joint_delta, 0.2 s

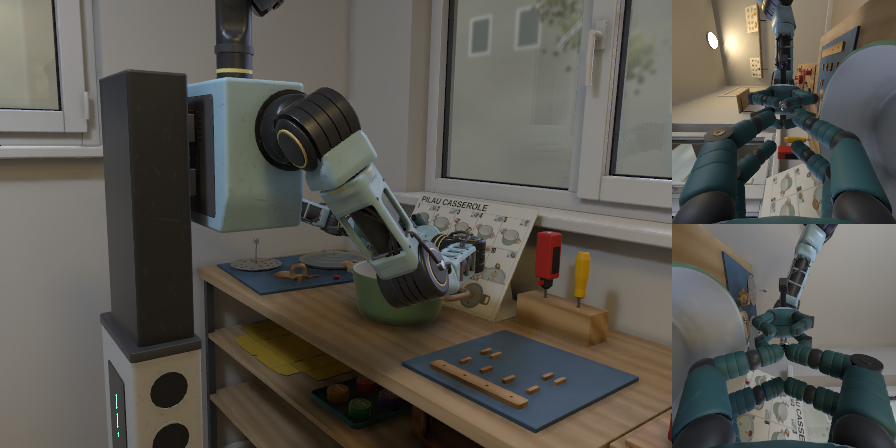R joints 31 9 -35 69 -66 63 91, 506 88 205, -1 100 0, 0 0 100, 0, tips 19 -8 110, 19 9 110, -19 7 108, -19 -6 108. L joints 48 48 -70 69 -14 71 68, 505 133 203, 1 -100 0, 0 0 -100, 16, tips 19 16 131, 19 -16 131, -19 -16 131, -19 16 131. Torso joints 741. Base. Camera -342 -890 446, 56 81 -16, 83 -56 1

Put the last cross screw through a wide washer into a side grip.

R506511488517484490526499t500502498i500495497m500498499r500502499 L507523495530488484515499t500500500i500500500m500500500r500500500 B500500500
